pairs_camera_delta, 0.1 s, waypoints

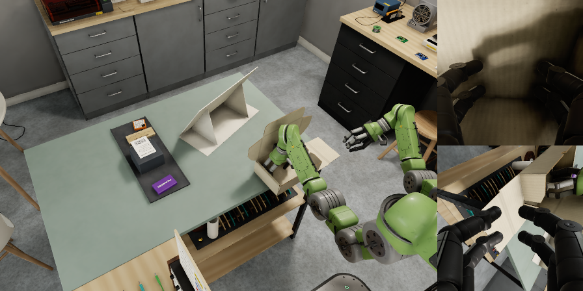R 590 -2 1511, -77 53 36, -60 -42 -68, 20, tips 18 -18 147, 18 18 146, -18 18 146, -18 -18 146. L 258 103 1513, -7 58 81, -83 42 -37, 65, tips 18 41 147, 18 -41 146, -18 -40 146, -18 41 147. Base. Camera 2075, 1 -67 -75

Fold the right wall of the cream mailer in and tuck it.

R: position x=+43 y=+40 z=+55 rotation rx=-2.3 ry=-4.9 rz=+9.7 grip=-1 thumb thumb_x=+0 thumb_y=+0 thumb_z=+0 index index_x=+0 index_y=+0 index_z=+0 middle middle_x=+0 middle_y=+0 middle_z=+0 ring ring_x=+0 ring_y=+0 ring_z=+0 | L: position x=+1 y=+16 z=+15 rotation rx=-0.3 ry=-0.4 rz=+0.1 grip=+20 thumb thumb_x=+0 thumb_y=+5 thumb_z=+1 index index_x=+0 index_y=-16 index_z=+2 middle middle_x=+0 middle_y=+0 middle_z=+0 ring ring_x=+0 ring_y=+0 ring_z=+0 | base forward=+0 left=+0 turn_left=+0.0
